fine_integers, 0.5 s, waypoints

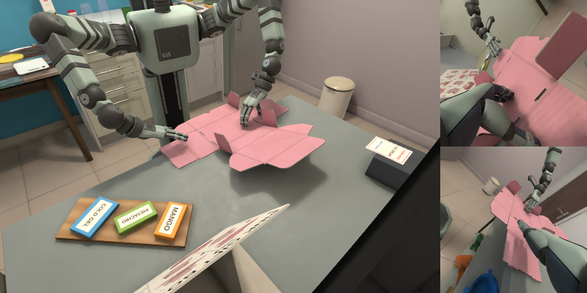R 485 -208 831, 1 12 -99, 14 98 12, 24, tips 46 87 63, 22 118 85, 4 129 86, -15 122 82. L 493 150 832, 10 0 -100, -23 97 -2, 81, tips 13 11 103, 17 -86 105, 4 -87 104, -10 -90 102. Base. Camera 1152 -326 1379, -68 35 -65, 47 88 -3
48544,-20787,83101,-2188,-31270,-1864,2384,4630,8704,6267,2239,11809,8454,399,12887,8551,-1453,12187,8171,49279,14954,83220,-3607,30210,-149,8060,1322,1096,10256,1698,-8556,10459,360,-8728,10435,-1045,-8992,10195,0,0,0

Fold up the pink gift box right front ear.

41558,-22293,78011,-2188,-31000,-5404,2377,4717,8715,6284,2275,12033,8144,391,12883,8557,-1448,12200,8156,48809,15475,81566,-3751,30472,262,6796,1738,616,10263,1697,-7915,10663,472,-7927,10797,-1024,-9062,10183,-1,5,2
